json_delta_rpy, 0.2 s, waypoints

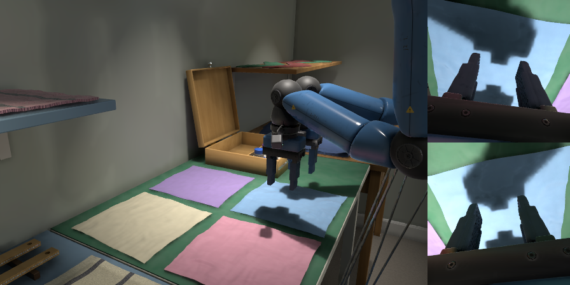R 322 -17 90, 0 -1 -100, -100 -2 0, 50. L 319 126 92, 0 0 -100, 100 2 0, 50. Base. Camera 5 877 426, 55 -79 -27, -82 -57 -1

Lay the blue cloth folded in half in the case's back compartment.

{"right": {"position": {"x": 0.1, "y": -0.1, "z": -31.0}, "rotation": {"roll": 0.0, "pitch": -0.3, "yaw": -0.3}}, "left": {"position": {"x": 0.1, "y": 0.1, "z": -31.8}, "rotation": {"roll": 0.2, "pitch": -0.1, "yaw": 0.7}}, "base": {"forward": -0.6, "left": -0.2, "turn_left": 0.0}}
